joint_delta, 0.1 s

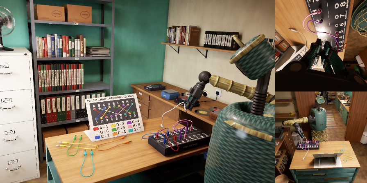R joints 168 89 30 121 -76 -83 -11, 581 -465 1076, 27 26 -93, -69 72 0, 12. Torso joints 598. Camera -149 907 1575, 64 -72 -26, -74 -67 5

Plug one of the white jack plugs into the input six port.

R431595593554461492510488
